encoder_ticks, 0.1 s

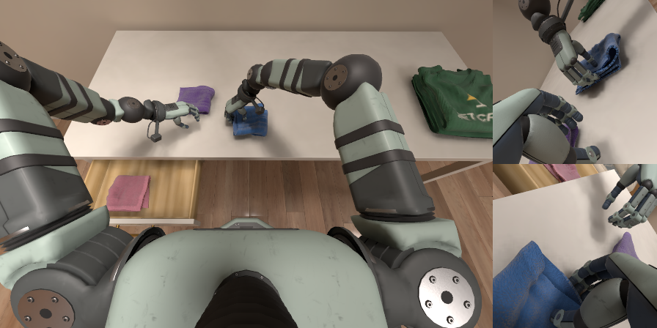R joints 105 -4 33 61 3 -40 -81, 557 35 827, 0 -14 -99, -1 99 -14, 31, tips 12 17 105, 17 61 105, 4 60 105, -11 60 102. L joints 124 24 -10 101 -46 -7 -69, 521 204 860, 14 -21 -97, -55 79 -25, 34, tips 13 -16 104, 17 -63 105, 4 -63 105, -10 -63 102. Torso joints 687. Base. Head 0 66. Camera 115 2 1396, 40 0 -91, 0 -100 0
3248,2005,2422,2744,2078,1588,1131,31,12,17,105,17,61,105,4,60,105,-11,60,102,3463,2321,1939,3192,1522,1971,1259,34,13,-16,104,17,-63,105,4,-63,105,-10,-63,102,687,0,0,2048,2047,2798

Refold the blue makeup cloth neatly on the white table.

3246,2017,2424,2752,2069,1592,1127,22,12,22,105,17,57,105,4,55,105,-11,55,102,3463,2321,1939,3192,1523,1971,1259,34,12,-15,104,18,-63,105,4,-63,105,-10,-63,102,687,0,0,2048,2047,2798
